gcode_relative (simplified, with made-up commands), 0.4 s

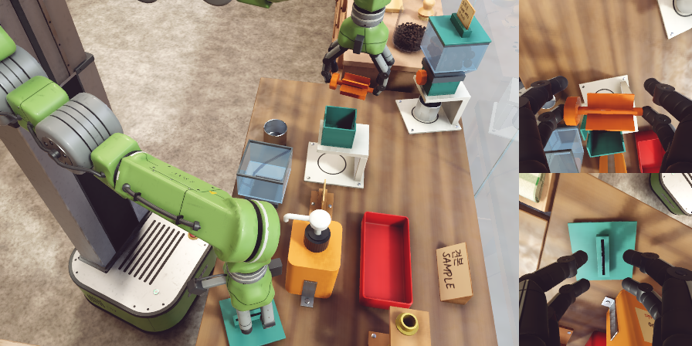R 601 -272 72, 0 0 -100, -67 74 0, 38, tips 18 -27 147, 18 27 146, -18 27 146, -18 -27 146. L 600 235 187, 0 5 -100, 100 6 0, 84, tips 18 50 147, 18 -50 146, -18 -52 146, -18 52 146. Base. Camera 746 -523 817, -27 55 -79, 90 44 0

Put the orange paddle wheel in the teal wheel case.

T1 G91 G1 X0.1 Y-0.7 Z-0.3 A0.0 B0.0 C0.0 S38.1
T2 G91 G1 X-3.5 Y-60.8 Z13.3 A0.2 B-0.1 C10.9 S84.0
T2 M100 (middle) 0.0 1.8 -0.1
T2 M100 (ring) 0.0 -1.6 -0.2
